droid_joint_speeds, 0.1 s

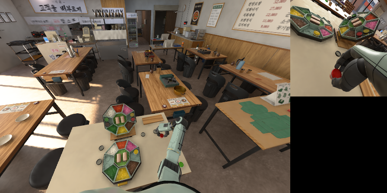R joints -11 24 73 37 -100 -92, 558 211 907, 1 0 -100, -32 95 0, 31, tips 19 32 149, 30 81 150, 8 82 150, -14 51 67. Torso joints 773. Base. Head 38 40. Camera 98 52 1764, 60 47 -64, 61 -79 0

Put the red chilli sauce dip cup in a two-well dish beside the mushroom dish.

[-0.21, -0.42, 0.73, 0.03, -0.22, 0.25, 0.86, 0.000, 0.000, 0.000, 0.000, 0.000, 0.000, 0.000, 0.000, 0.000, 0.000, 0.000, 0.000, 0.000, 0.000, 0.000, 0.00, 0.00, 0.00]
